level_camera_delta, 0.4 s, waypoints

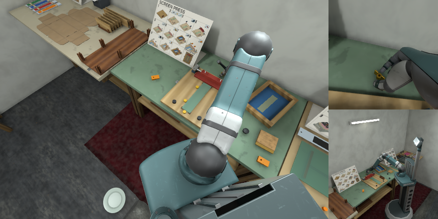R 394 768 718, -24 90 36, 84 0 55, 14, tips 15 26 124, 15 67 125, 6 44 75. Base. Camera 766, 0 87 50, 100 0 0

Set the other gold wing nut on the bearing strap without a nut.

R500500500500500500491t500506500i500493500m500500500 B500500500
